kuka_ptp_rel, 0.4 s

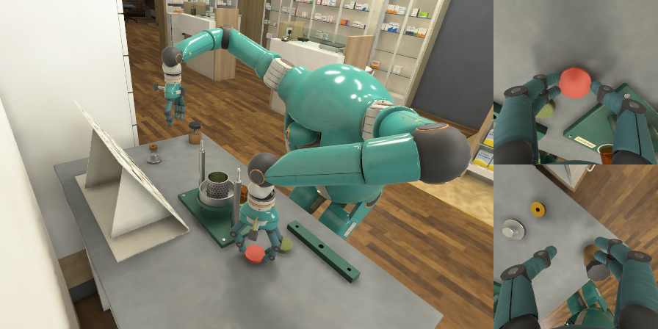R joints 133 107 -110 112 -77 80 -18, 436 -419 108, 1 1 -100, -69 -72 -1, 57, tips 0 -38 145, 12 36 147, -12 36 146. L joints 125 77 -108 116 -83 66 15, 463 237 27, -1 1 -100, 69 -72 -1, 45, tips 0 31 145, 12 -31 147, -12 -31 147. Torso joints 376. Base. Camera 787 655 590, -47 -71 -52, -86 51 8

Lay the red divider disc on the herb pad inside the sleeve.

R: PTP_REL {A1 0.04, A2 -0.06, A3 0.03, A4 -0.07, A5 0.03, A6 0.05, A7 0.00}
R: GRIP(57.2)
L: PTP_REL {A1 9.98, A2 2.69, A3 3.82, A4 -0.74, A5 9.75, A6 10.29, A7 -2.07}
L: GRIP(29.9)
L: SET_thumb({thumb_x 0.0, thumb_y -1.2, thumb_z -0.3})
